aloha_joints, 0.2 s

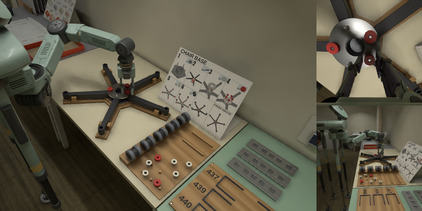R joints -47 109 81 117 69 89 -126, 630 -105 81, 0 0 -100, 81 -58 0, 34. Torso joints 531. Base. Camera 40 -884 828, 55 51 -66, 71 -70 6
[-0.824, 1.896, 1.416, 2.042, 1.212, 1.553, -2.191, 0.28, 0.531, 0.000, 0.000, 0.000]

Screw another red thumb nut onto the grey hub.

[-0.830, 1.932, 1.434, 2.042, 1.189, 1.522, -2.484, 0.16, 0.531, 0.000, 0.000, 0.000]
